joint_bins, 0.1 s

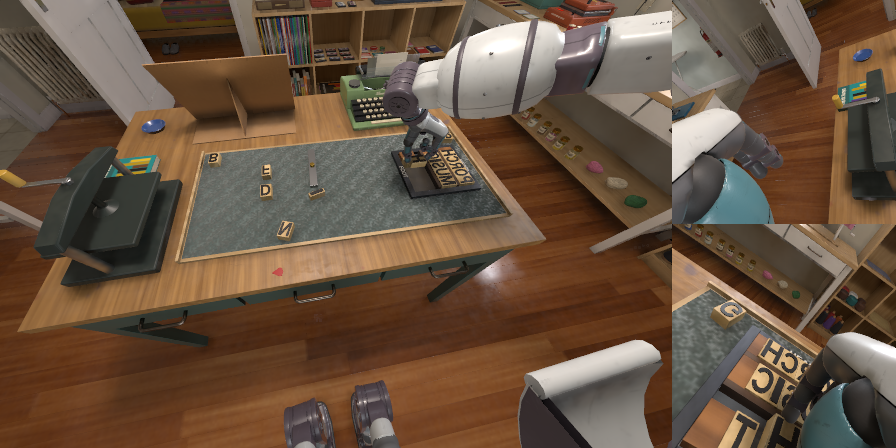R joints 131 51 -119 101 70 -98 144, 718 -403 75, 0 0 -100, -6 -100 0, 27, tips 22 25 153, 22 90 155, 9 55 79. L joints 146 115 -74 137 82 -99 44, 370 563 395, 0 0 -100, -88 -48 0, 119, tips 22 14 152, 30 -130 154, 6 -130 154. Torso joints 384. Base. Camera 220 -16 560, 53 -12 -84, -23 -97 0

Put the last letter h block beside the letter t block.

126 128 128 128 127 129 129 26 128 128 128 128 128 128 128 128 128 128 128 128 128 128 128 128 255 128 128 128 128 128 128 128 128 128 128 128 128 128
